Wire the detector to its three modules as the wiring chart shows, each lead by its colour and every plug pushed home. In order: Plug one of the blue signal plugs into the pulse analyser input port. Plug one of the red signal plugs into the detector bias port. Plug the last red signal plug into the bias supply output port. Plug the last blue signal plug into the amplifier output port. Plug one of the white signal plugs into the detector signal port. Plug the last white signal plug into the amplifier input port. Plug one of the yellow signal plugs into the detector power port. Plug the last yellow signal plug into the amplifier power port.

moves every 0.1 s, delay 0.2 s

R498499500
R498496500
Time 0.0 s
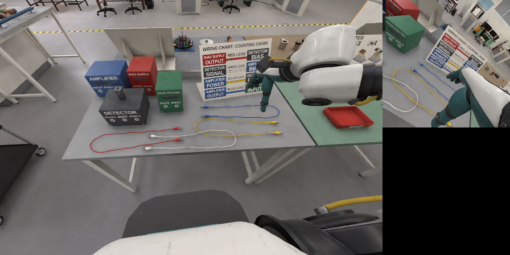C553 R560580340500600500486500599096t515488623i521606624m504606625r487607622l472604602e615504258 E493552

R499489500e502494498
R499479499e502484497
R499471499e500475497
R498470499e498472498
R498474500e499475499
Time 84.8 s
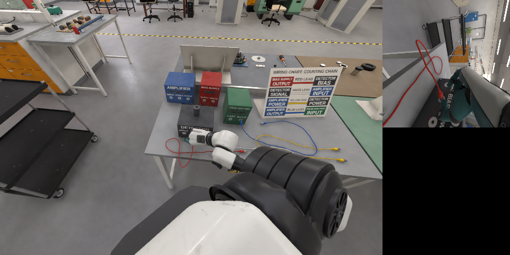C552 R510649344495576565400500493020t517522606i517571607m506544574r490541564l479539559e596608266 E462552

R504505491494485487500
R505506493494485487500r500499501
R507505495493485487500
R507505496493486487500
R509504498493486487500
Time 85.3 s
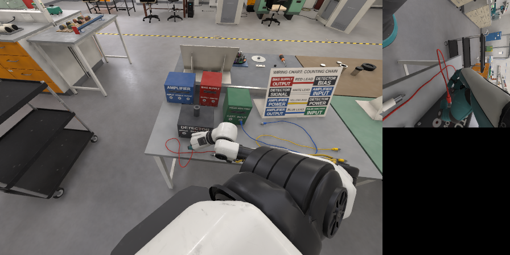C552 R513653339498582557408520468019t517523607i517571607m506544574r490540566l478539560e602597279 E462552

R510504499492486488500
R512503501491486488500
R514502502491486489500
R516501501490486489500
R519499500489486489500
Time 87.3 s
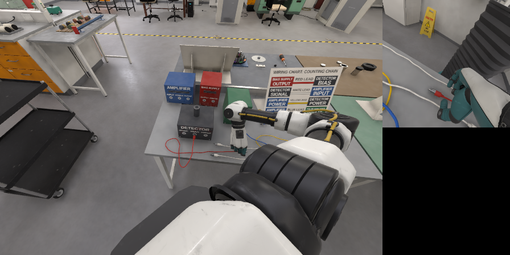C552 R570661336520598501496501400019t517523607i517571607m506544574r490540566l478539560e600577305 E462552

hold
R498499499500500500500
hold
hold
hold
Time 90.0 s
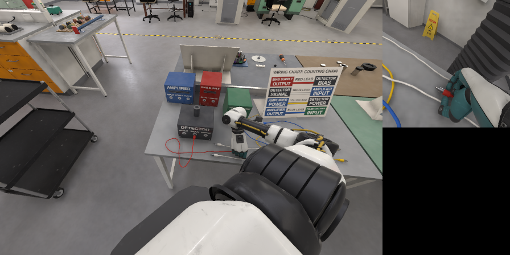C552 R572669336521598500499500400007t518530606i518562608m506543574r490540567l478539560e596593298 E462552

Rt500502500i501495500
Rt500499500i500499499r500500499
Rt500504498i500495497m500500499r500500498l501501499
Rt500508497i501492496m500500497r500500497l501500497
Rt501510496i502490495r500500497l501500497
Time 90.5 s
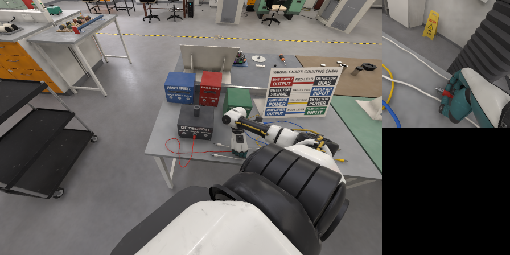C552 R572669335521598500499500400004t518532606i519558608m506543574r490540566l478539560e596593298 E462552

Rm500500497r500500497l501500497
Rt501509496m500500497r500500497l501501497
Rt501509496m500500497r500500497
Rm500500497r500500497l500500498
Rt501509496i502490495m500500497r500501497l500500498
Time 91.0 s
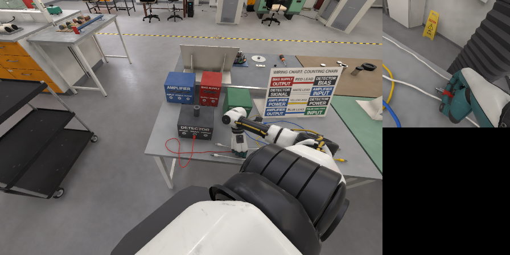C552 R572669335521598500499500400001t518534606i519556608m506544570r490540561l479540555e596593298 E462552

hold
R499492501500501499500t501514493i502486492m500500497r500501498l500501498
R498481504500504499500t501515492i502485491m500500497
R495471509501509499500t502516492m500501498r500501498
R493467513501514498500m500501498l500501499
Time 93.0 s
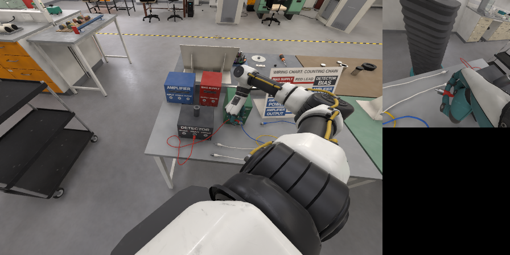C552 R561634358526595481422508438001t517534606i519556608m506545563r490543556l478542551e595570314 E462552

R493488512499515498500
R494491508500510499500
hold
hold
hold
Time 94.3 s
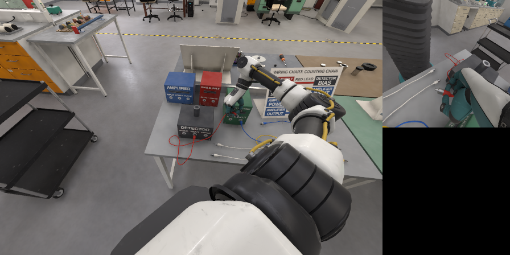C552 R557628365523593472408511462001t517534606i519556608m506545563r490543556l478542551e592572316 E462552

B504500493
B513501478
B523502460
B532503445
B536503437
B536502438
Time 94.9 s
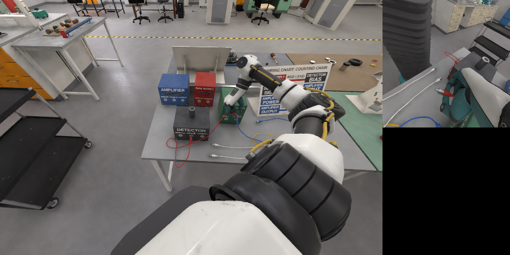C552 R557628365523593473408511461001t517534606i519556608m506545563r490543556l478542551e590572318 E462552

B530502448
B521501462
B510501481
hold
hold
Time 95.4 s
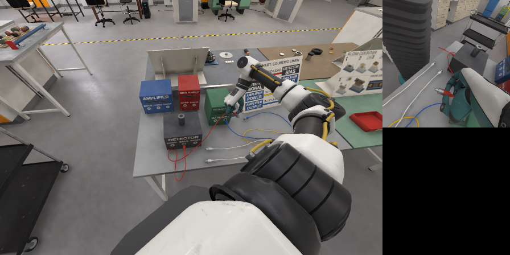C552 R558628365523593472408511462001t517534606i519556608m506545563r490543556l478542551e594572315 E462552

hold
hold
hold
hold
hold
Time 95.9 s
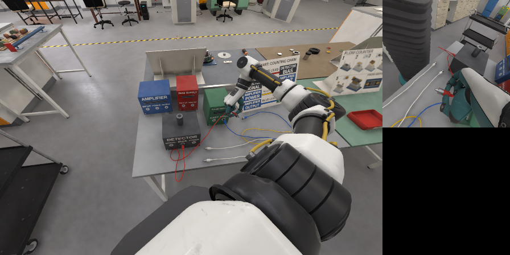C552 R557628365523593473408511462001t517534606i519556608m506545563r490543556l478542551e592572316 E462552

hold
hold
hold
R497495503500505499500
R494492507499510498500
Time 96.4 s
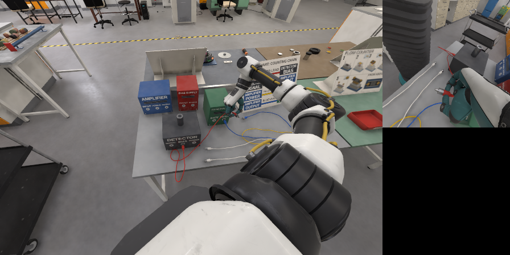C552 R557628365523593472408511462001t517534606i519556608m506545563r490543556l478542551e592572316 E462552

R491489512499516498500
R490489513499518498500
R490489515499520497500
R488490514499520497500
R487491513499521498500
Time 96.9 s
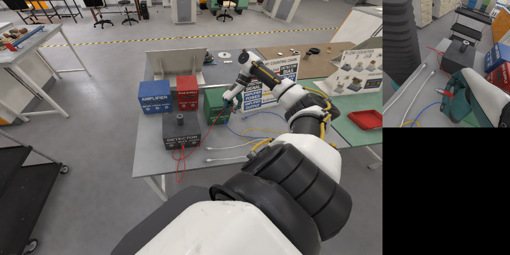C552 R554624370519592466403513482001t517534606i519556608m506545563r490543556l478542551e591573317 E462552

R487492512499520498500
R487492512499520497500
R486494511499520497500
R485495510499520497500
R485495509498521498500
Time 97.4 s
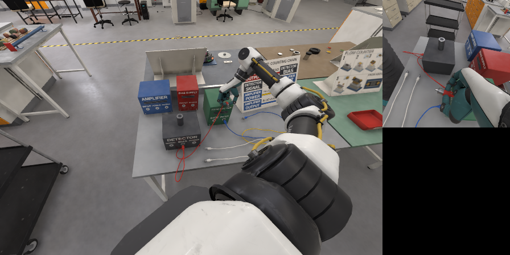C552 R548621376510591459403518516001t517534606i519556608m506545563r490543556l478542551e589574318 E462552

R484496509498520498500
R484496509499520498500
R482497507499520498500
R482497506498521497500
R481498506498520497500
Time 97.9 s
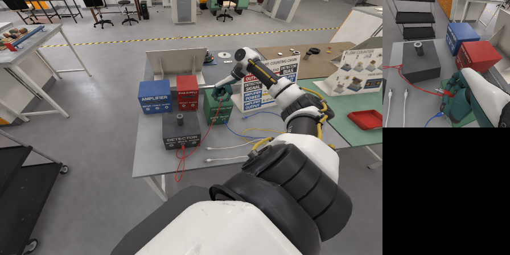C552 R540619381499589455415523547001t517534606i519556608m506545563r490543556l478542551e589574318 E462552

R480498506498520498500
R480498505498520498500
R480498505497520498500
R480499504497520498500
R480499504497520498500
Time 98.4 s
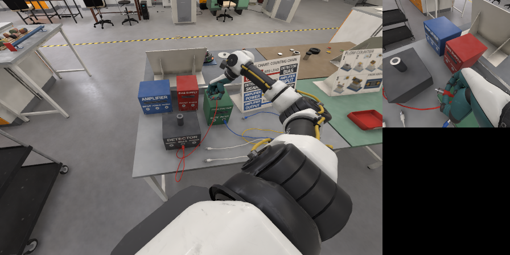C552 R530619384486588454437529572001t517534606i519556608m506545563r490543556l478542551e588577318 E462552

R480500503497520498500
R479501503497520498500
R480501503497520498500
R480501503497520498500
R480502503497520498500
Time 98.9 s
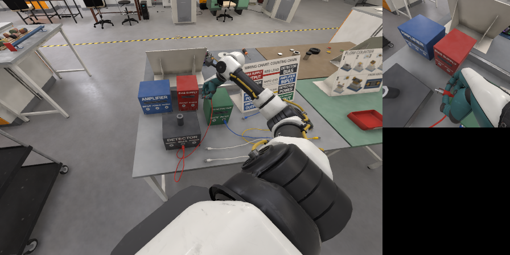C552 R520619387473586456466535587001t517534606i519556608m506545563r490543556l478542551e582586318 E462552

R480503503497520498500
R481504503496520499500
R481504503496520499500
R482505503496520499500
R482506502496520499500
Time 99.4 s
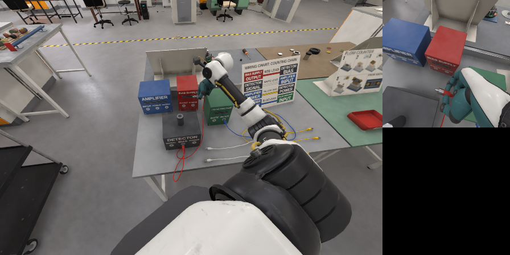C552 R510621389461584462499541591001t517534606i519556608m506545563r490543556l478542551e570598318 E462552

R483507502495520499500
R484508503495519499500
R485509503496519499500
R485510503496520500500
R486511503495520500500
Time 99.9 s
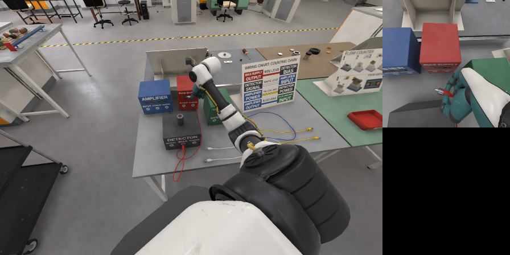C552 R502625391451582470529548583001t517534606i519556608m506545563r490543556l478542551e553606318 E462552

R488513504495520501500
R489514504495520501500
R490515504495520501500
R490516504495519501500
R492517505495519501500
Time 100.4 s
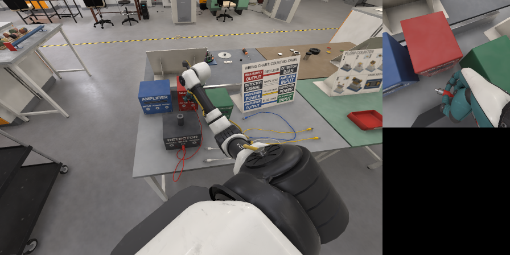C552 R495632394442579482554555564001t517534606i519556608m506545563r490543556l478542551e541610316 E462552

R493519505495520501500
R494519505495520502500
R494521505496520502500
R495522505496520502500
R496524504496519503500
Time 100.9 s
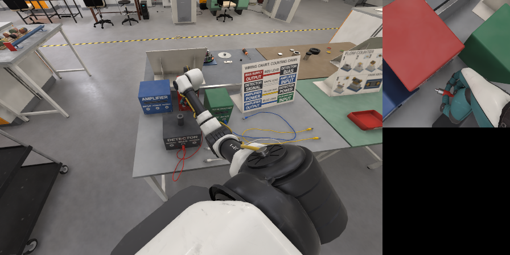C552 R491642398436576496570561537001t517534606i519556608m506545563r490543556l478542551e532610315 E462552

R497524504496519504500
R498524503497518503500
R499521502498515503500
R499512500499509502500
R500504499
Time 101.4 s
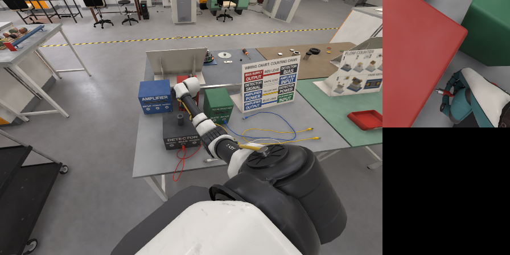C552 R489655401433574512574566509001t517534606i519556608m506545563r490543556l478542551e527610315 E462552

hold
hold
R500498500498505499500
R501498501496509499500t503517490i503483489
R500497503496508499500
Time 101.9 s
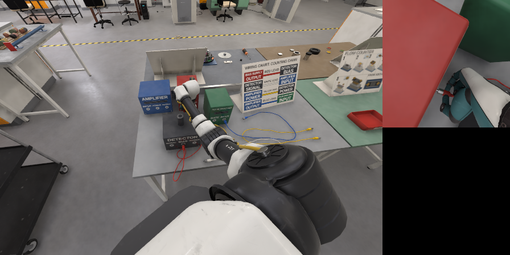C552 R489657401433573515574567504001t517534606i519556608m506545563r490543556l478542551e526611314 E462552

R500497504t503518490
R499497505
R499497505
R499497504
R499497504
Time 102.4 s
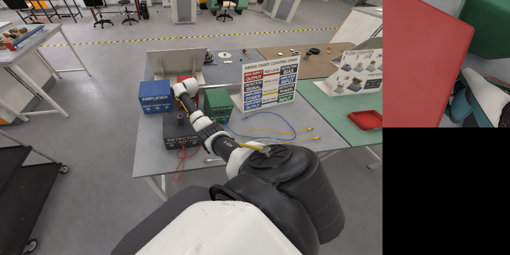C552 R490657404435574517575566495001t516534606i519556608m506545563r490543556l478542551e523607317 E462552

R499497503
hold
R498497502
hold
hold
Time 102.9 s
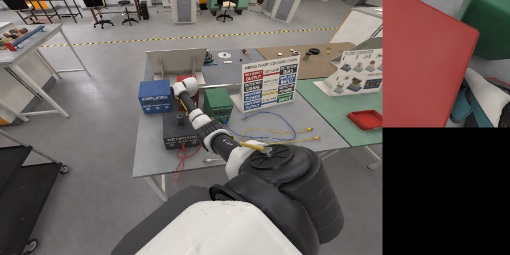C552 R489657405435574517575566495001t516535606i519556608m506545563r490543556l478542551e522605319 E462552

R498497502
R498496504
R498496505
R498496506
R497496507
R497496508
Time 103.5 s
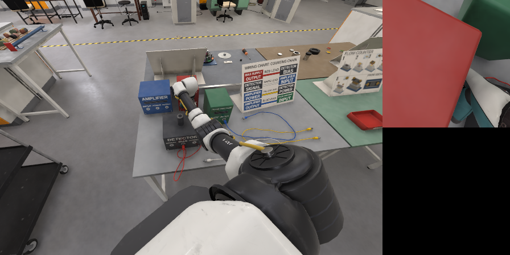C552 R489657406435574517575566495001t515535606i519556608m506545563r490543556l478542551e521605320 E462552

hold
hold
hold
R498496500
R498496496
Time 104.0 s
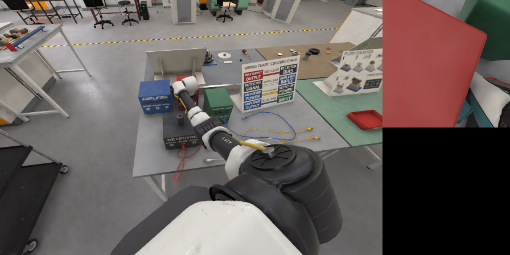C552 R489657407435574517575566494001t515535606i519556608m506545563r490543556l478542551e520603321 E462552

R499497496
R499497496
R499497496
hold
hold
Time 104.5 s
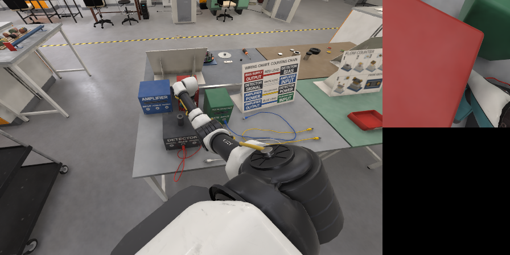C552 R489657405435574517575566495001t517535606i519556608m506545563r490543556l478542551e522605319 E462552

hold
R499497498t501509496i501491495
Rt499500500i500499500
Rt500498500i500502500
R500497497t500496501i500503499
Rt500491500i500509499m500499503r500499502l500499501
